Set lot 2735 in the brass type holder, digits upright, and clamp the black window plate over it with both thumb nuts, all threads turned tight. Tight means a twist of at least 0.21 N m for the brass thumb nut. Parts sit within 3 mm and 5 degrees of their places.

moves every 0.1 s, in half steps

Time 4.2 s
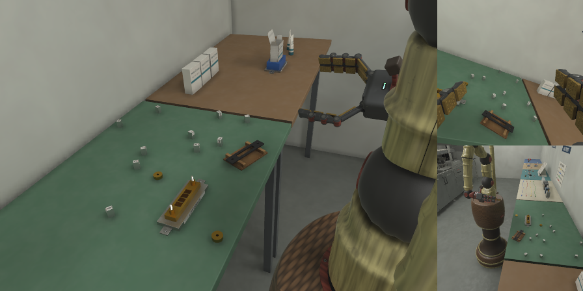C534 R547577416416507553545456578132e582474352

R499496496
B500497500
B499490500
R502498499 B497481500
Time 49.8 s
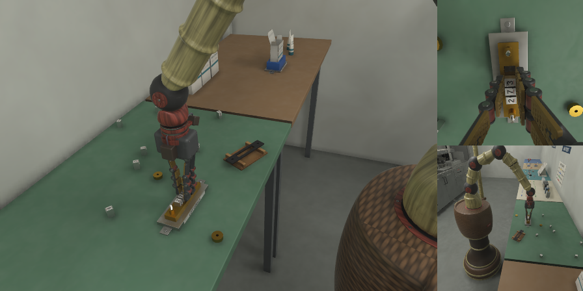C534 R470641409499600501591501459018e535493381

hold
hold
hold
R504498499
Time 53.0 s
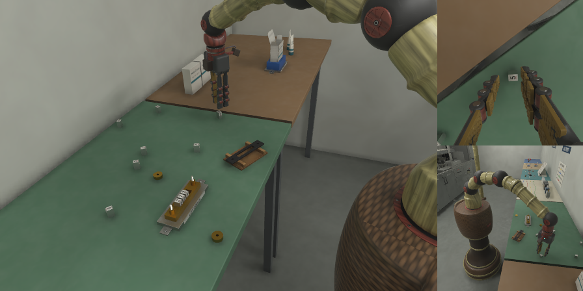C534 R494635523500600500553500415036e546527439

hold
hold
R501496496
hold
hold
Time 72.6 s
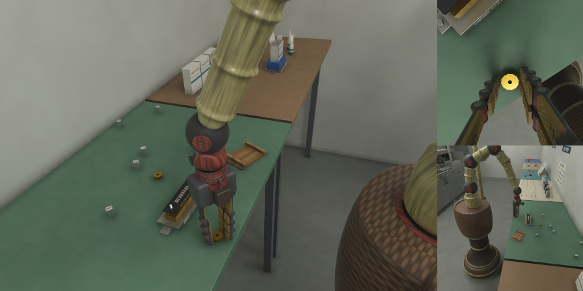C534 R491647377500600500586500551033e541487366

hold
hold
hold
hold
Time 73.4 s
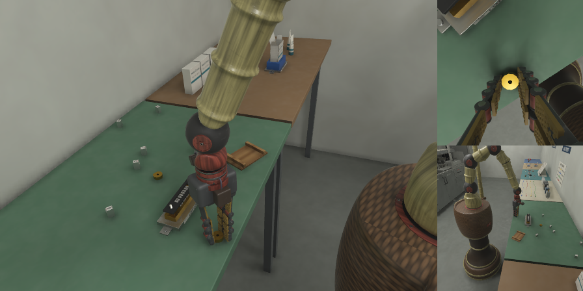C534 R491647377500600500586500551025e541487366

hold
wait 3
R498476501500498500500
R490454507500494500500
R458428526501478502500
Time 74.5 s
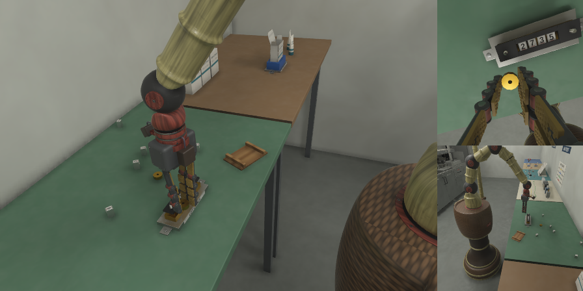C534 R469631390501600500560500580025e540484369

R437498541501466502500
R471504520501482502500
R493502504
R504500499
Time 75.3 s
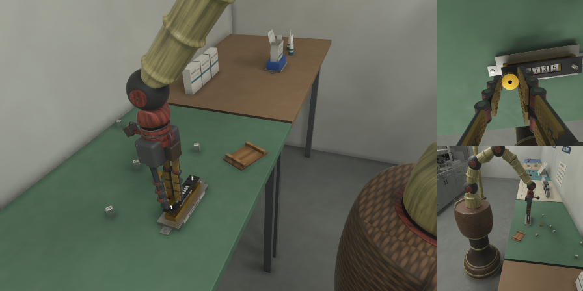C534 R463632394500600500550500587025e535488372

R501504502
R503506501
R503504501
R504504499
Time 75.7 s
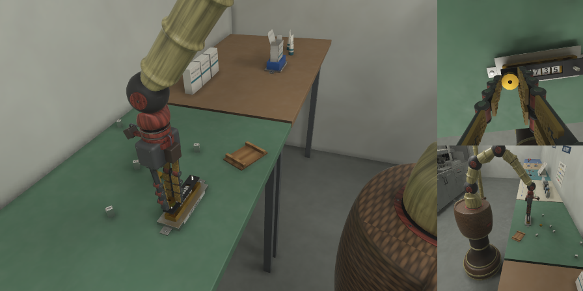C534 R463634394500600500550500587025e534489373

R502504499
hold
hold
hold
R503496501
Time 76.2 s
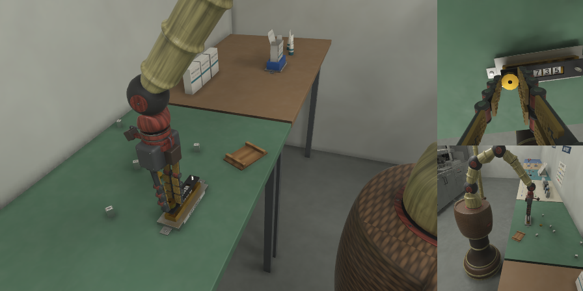C534 R463635394500600500550500587025e533490373

R503500501
R504504501
R502504499500508500500
R502502499500546500500
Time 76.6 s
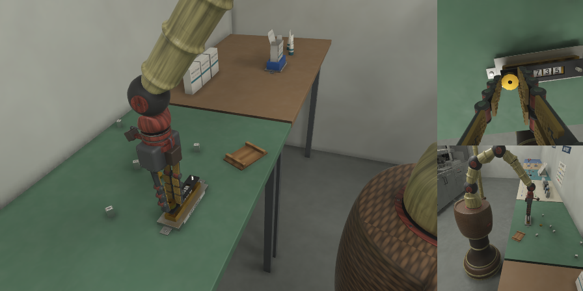C534 R463635394500600500551500586025e533490373

R502502499500588500500
R502502499499612498500
R502502499499618498500
R502502499499620498500
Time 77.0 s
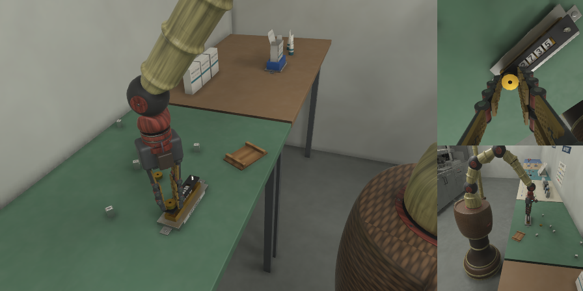C534 R463635394500600500594500533025e533490373

R502502499500620500500
R500502500500620500500
R500502500500620500500
R500502500500620500500
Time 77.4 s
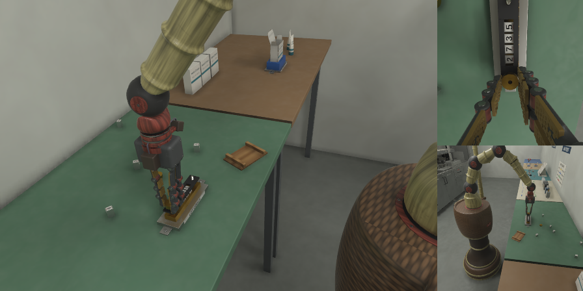C534 R463635394500600500588500453025e533490373

R500502500500620500500
R500502500500620500500
R498502501500618500500
R498502501500618500500
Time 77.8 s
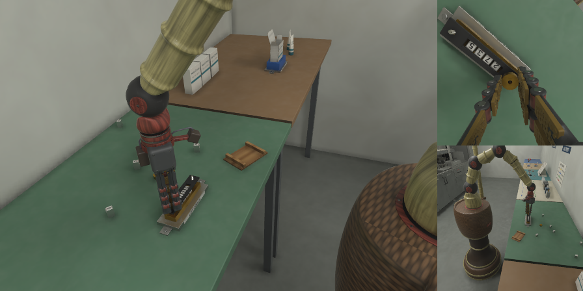C534 R463635394500600500525500403025e532490373

R498502501500620500500
R499500503500620500500
R499500503501620502500
R499500503501620502500
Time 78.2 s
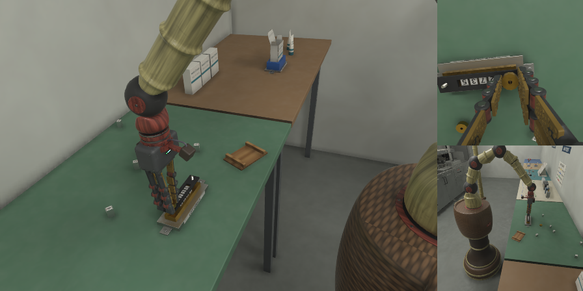C534 R463635394501600500445501416025e532491373

R499500503501620502500
R501500502501620502500
R501500502502620499500
R501500502502620499500
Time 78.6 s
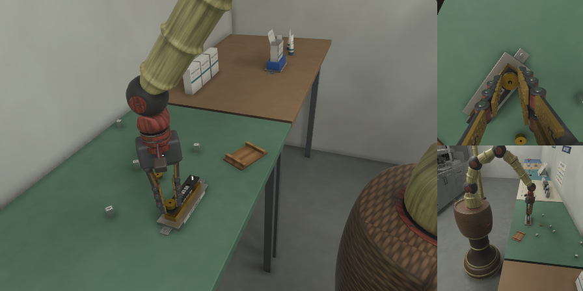C534 R463635394501600499401501485025e532491373

R501500502500618500500
R501500502501618502500
R503500501503620501500
R503500501502620499500
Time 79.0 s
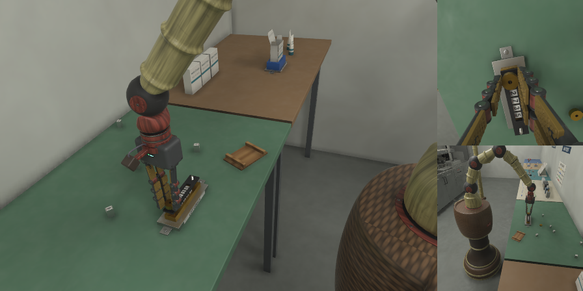C534 R463635394500600499422501562025e532490373

R503500501500620500500
R503500501500620500500
R503500501502612499500
R503500501500574500500
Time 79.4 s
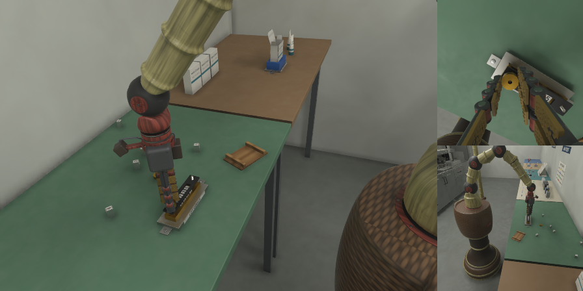C534 R463635394500600499483501598025e532490373

hold
hold
hold
R503500501500502500511
hold
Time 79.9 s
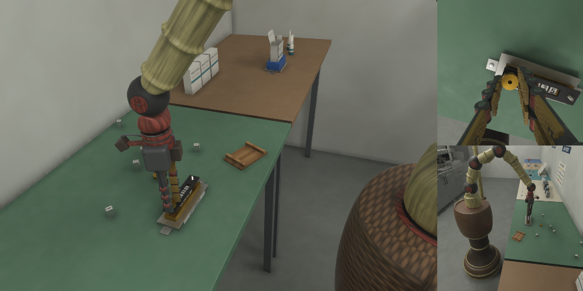C534 R463635394500600499505501600025e532490373

hold
hold
hold
hold
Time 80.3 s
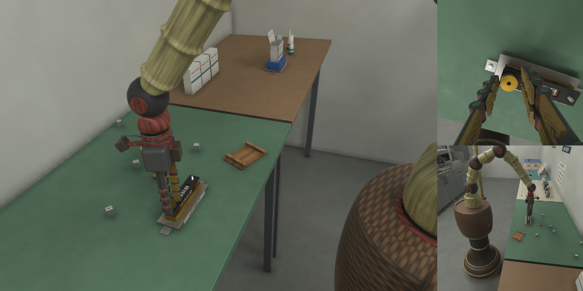C534 R462636394500600499506501600037e532490373

R504494499501472502500
R502496499501426502500
R502496499500390500500
R502496499500376500500
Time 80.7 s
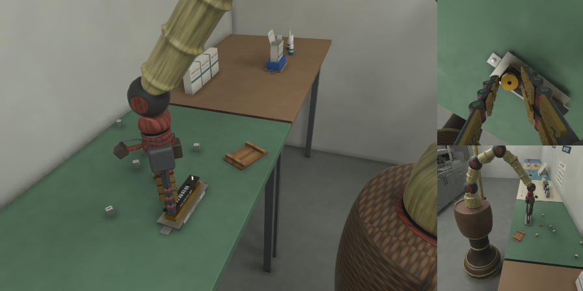C534 R463636394500600499463501593037e532490373

R502496499501374502500
R502496499501374502500
R504496499501374502500
R502496499500374500500
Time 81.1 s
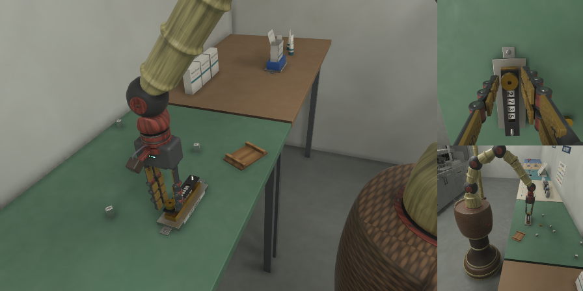C534 R462636394500600500405500530037e532490373

R503496501500374500500
R503496501500374500500
R503496501501374502500
R504496499501374502500
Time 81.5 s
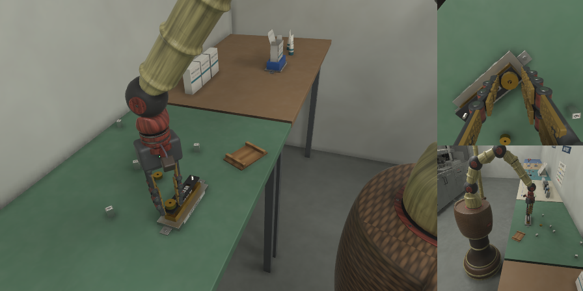C534 R462636394501600500411501454037e532490373

R504496499501374502500
R504496499500374500500
R502496499500374500500
R502496499500374500500
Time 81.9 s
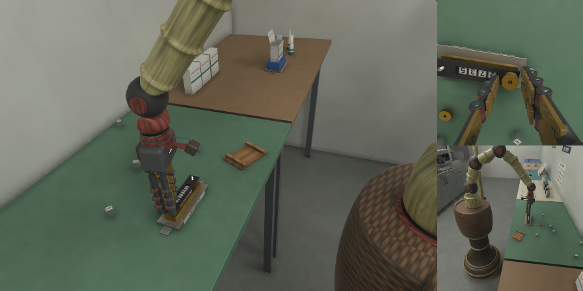C534 R462636394500600500490500400037e533490373

R503496501501374502500
R503496501501374502500
R503496501500374500500
R502496499500374500500
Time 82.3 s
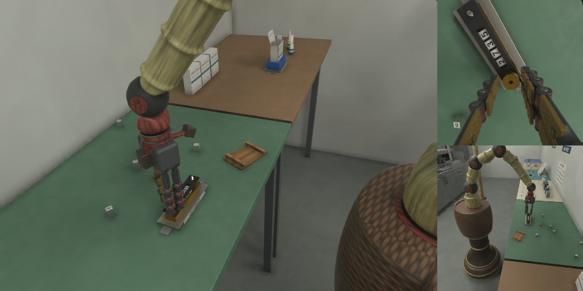C534 R462635394500600500571500429037e533490373

R502496499501374502500
R504496499501376502500
R504496499500376500500
R504496499500374500500
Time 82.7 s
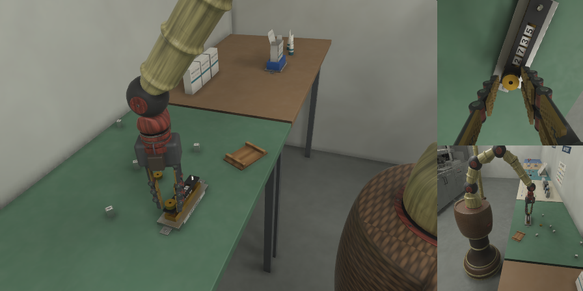C534 R462635394500600500600500510037e533490373

R502496499501374502500
R503496501501374502500
R504496501500400500484
R504496501500448500500
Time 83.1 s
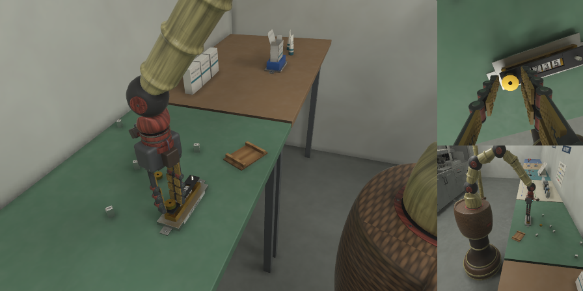C534 R462635394500600500560500580037e533490373

R502496499
R502496499500498500500
hold
hold
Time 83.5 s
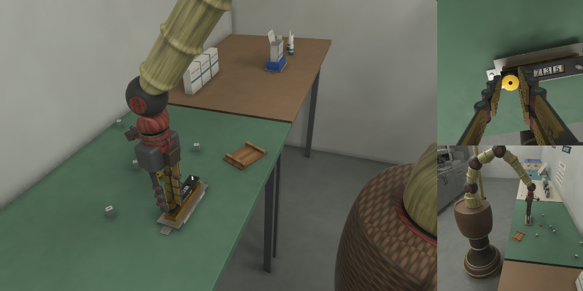C534 R462635394500600500554500584026e533490373

hold
hold
R504496501500528500492
R504496501500574500500
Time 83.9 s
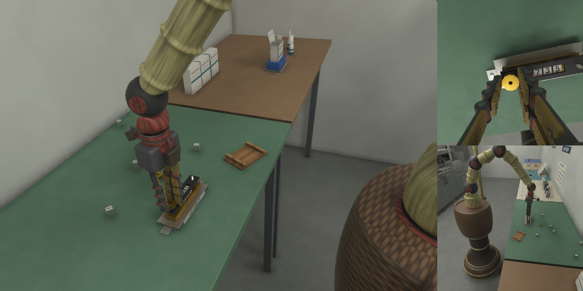C534 R462635394500600500559500581026e533490373

R503496501500610500500
R503496501500624500500
R502496499500626500500
R502496499500626500500
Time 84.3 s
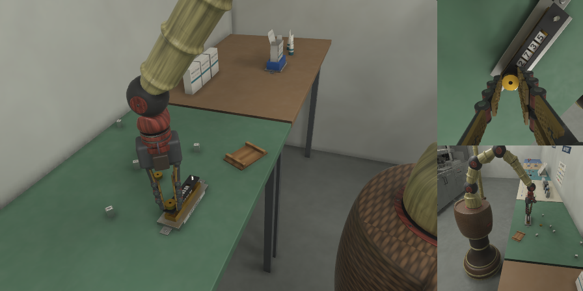C534 R462635394500600500599500512025e533490373

R502496499500626500504
R502496499500626500500
R502496499500626500500
R502496499498626501500
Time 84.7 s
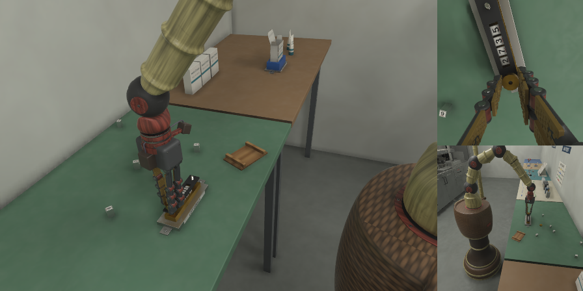C534 R463635394500600501579500439025e533490373

R500496500498626501500
R499496498498626501500
R499496498500626500500
R500496500500626500500
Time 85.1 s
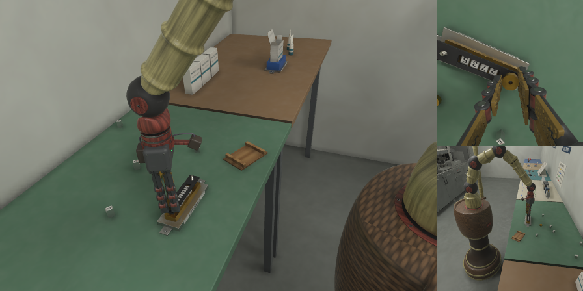C534 R463635394500600501492501400025e533490373

R498496501498626501500
R498496501498626501500
R498496501500628500500
R498496501501628502500
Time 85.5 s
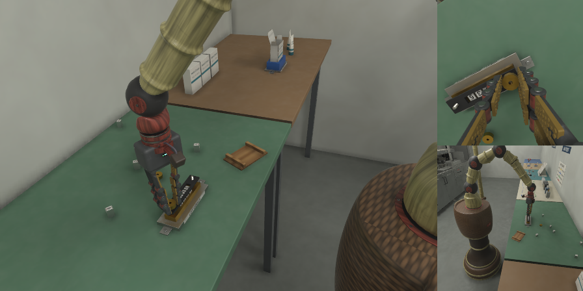C534 R463635394501600499418501443025e532491373

R498496501503626501500
R499496503503626501500
R499496503500626500500
R499496503500626500500
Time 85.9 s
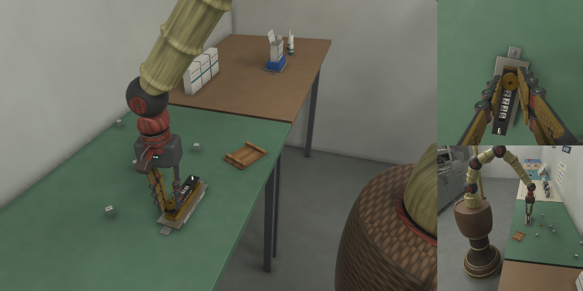C534 R463635394501600500404501528025e532491373

R501496502500626500500
R501496502502626499500
R501496502502626499500
R501496502500626500500
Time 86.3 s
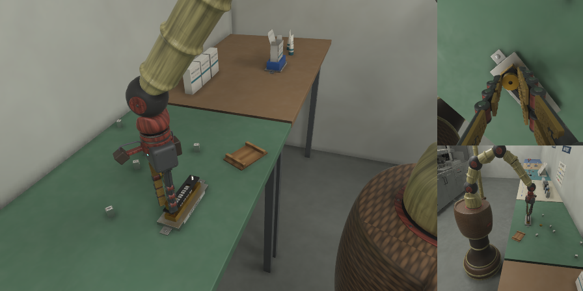C534 R462636394501600499451501587025e532490373

R501496502501600502500
R503496501500552500500
R503496501500516500500
hold
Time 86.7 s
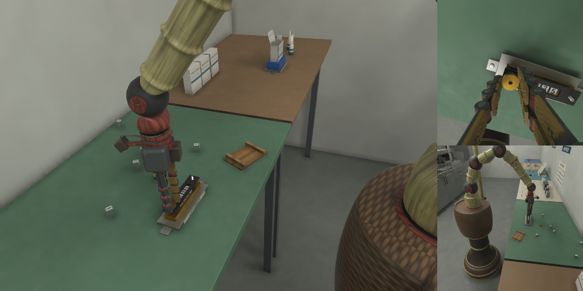C534 R462636394500600499505501600025e532490373

hold
R503496501500498500512
hold
hold
hold
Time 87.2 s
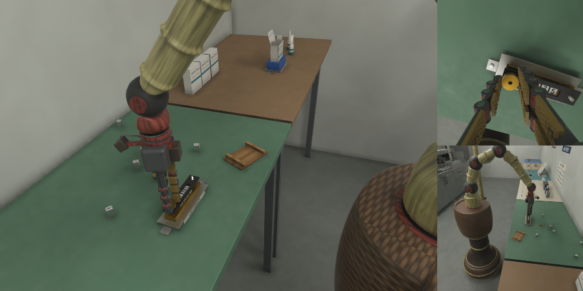C534 R462636394500600499505501600029e532490373

R503496501
hold
R502496499501474502500
R502496499501426502500
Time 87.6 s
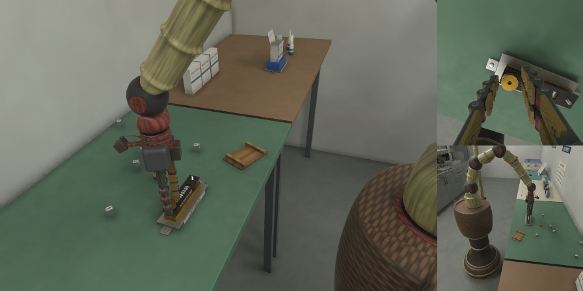C534 R462636394500600499499501600038e533490373

R504496499501390502500
R504496501500376500500
R504496501500374500500
R502496499501374502500
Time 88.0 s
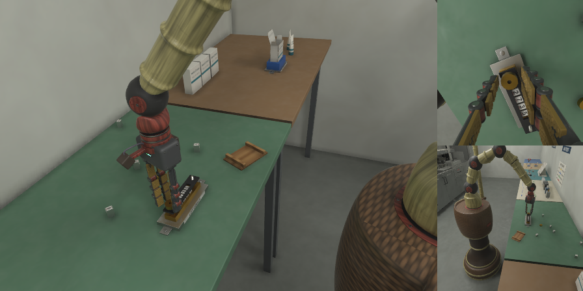C534 R462635394500600500427501568038e533490373

R502498499501374502500
R504496499501374502500
R504496501500374500500
R503496501500374500500
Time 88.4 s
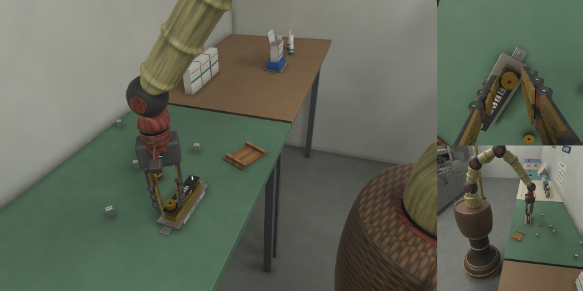C534 R462635394500600500403500475038e533490373

R503498501500374500500
R502496499501374502500
R504496499501374502500
R504496499500374500500
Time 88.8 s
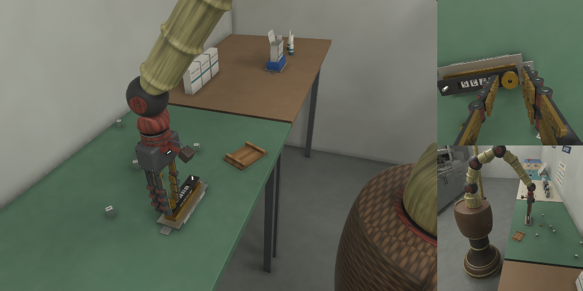C534 R462635394500600500458500409038e533490373

R504498499500374500500
R502496499500374500500
R503496501501376502500
R503496501501376502500
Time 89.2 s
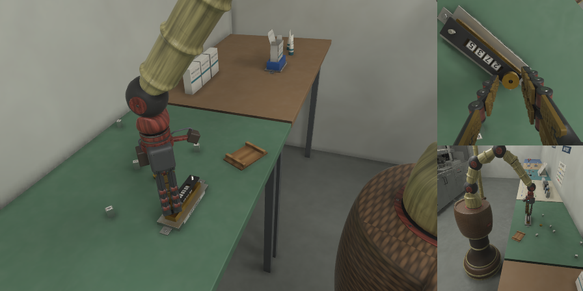C534 R462635394500600500543500410038e533490373

R504496499501374502500
R502496499500374500500
R502496499500374500500
R503498501500374500500
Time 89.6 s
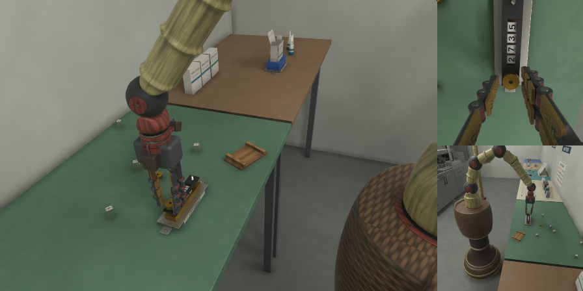C534 R462635394500600500597500477038e533490373

R503496501501374502500
R504496499501374502500
R504496499501374502500
R504496499500374500500
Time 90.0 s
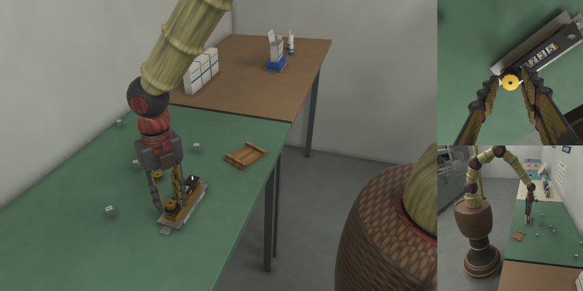C534 R462636394500600500579500561038e533490373

R502496499500400500483
R502496499500448500500
hold
hold
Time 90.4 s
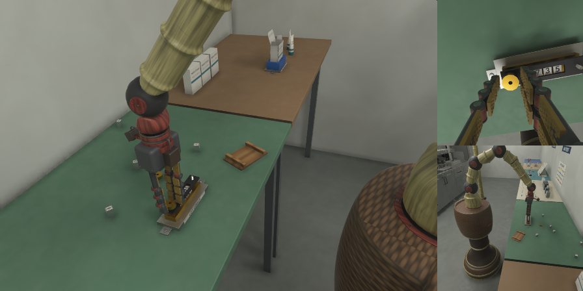C534 R462635394500600500555500584031e533490373

hold
hold
hold
R503496501500500500492
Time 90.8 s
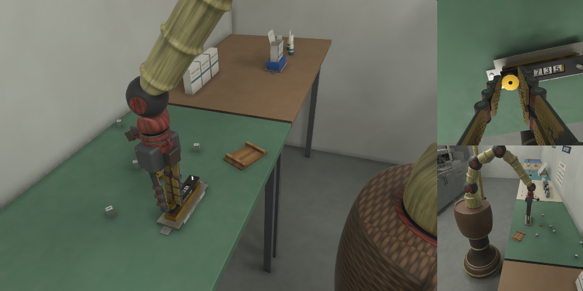C534 R462635394500600500555500584026e533490373

R503496501500526500500
R503496501500572500500
R503496501500610500500
R503496501500624500500
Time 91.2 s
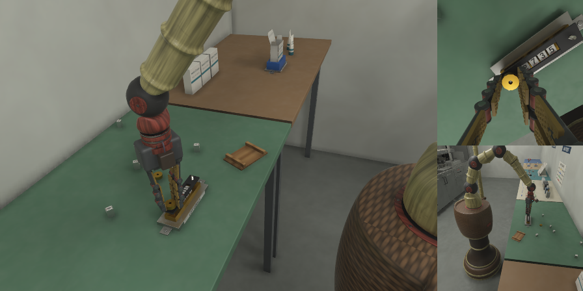C534 R462635394500600500590500544026e533490373

R503496501500626500500
R502496499500626500500
R502496499500626500500
R502496499499626498500
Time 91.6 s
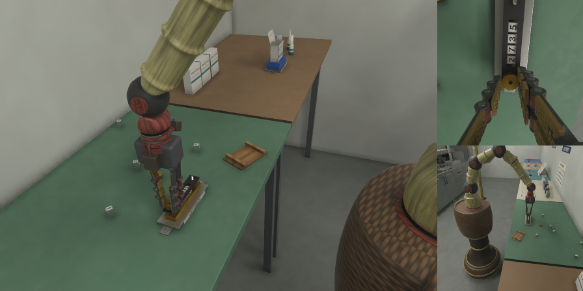C534 R463636394500600500591500458026e533490373

R502496499499626498500
R502496499500626500500
R502496499500626500500
R502496499500626500500
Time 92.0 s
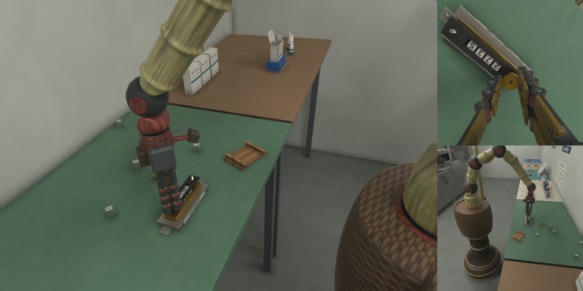C534 R463636394501600500525500403025e533490373

R500496500500626500500
R500496500500626500500
R500496500501626502500
R500498500501628502500
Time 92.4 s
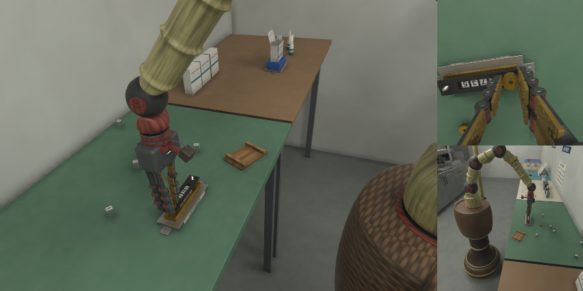C534 R463636394501600500441501419025e532491373

R500496500501628502500
R500496500500626500500
R500496500500626500500
R500496500500626500500
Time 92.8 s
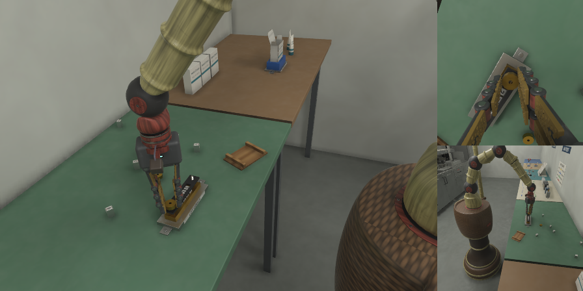C534 R463636394501600500400501495025e532491373

R500496500500626500500
R501496502500626500500
R501496502500626500500
R501496502500626500500
